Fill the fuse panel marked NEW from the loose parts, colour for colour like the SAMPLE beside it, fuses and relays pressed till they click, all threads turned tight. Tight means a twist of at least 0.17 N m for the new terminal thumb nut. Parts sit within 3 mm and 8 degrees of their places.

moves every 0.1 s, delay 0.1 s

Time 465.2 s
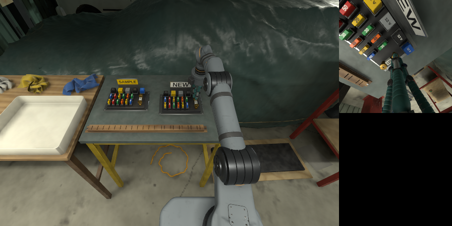C549 R543669435500599510485490598008e545593368 E500549

R500509500500491499500
R499508500500523502500e501506502
R499505500500547504500e501506501
R499505500500559506500e501503501
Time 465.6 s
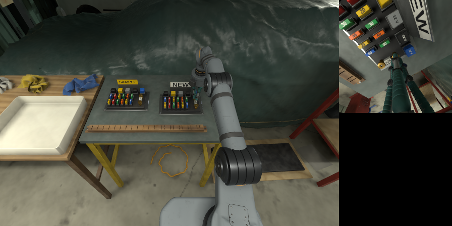C549 R544671435500599511488490599008e546594369 E500549

R499505501500561506500e499501501
R499505501500561506500e499501502
R499505502500561506500
R499505502500561506500
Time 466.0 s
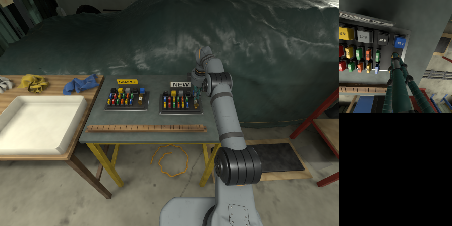C549 R543671435500599510569492572008e546594369 E500549

R499505502500562506500
R499505502500561506500
R499505502500561506500
R500505502500561506500e502502500
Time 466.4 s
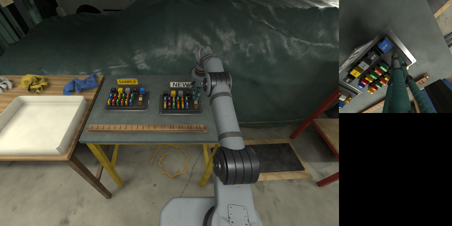C549 R543671435500600510600501491008e545594369 E500549

R499505502500561505500
R499505502500561505500
R498505502501561506500
R499505503501561506500
